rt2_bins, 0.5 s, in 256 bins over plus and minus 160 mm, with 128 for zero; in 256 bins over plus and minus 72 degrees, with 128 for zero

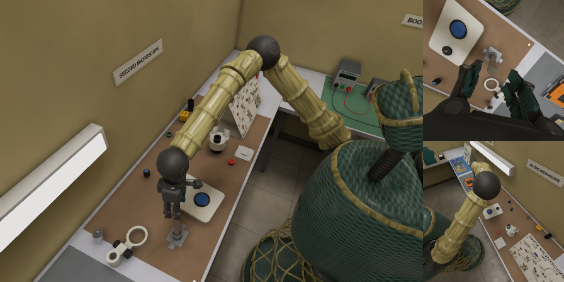R 627 200 251, 0 -1 -100, -12 99 -1, 56. Base. Camera 445 590 1020, 14 -68 -72, -96 -28 7

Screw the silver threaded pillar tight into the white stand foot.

0 128 126 91 128 128 128 128 128 128 128
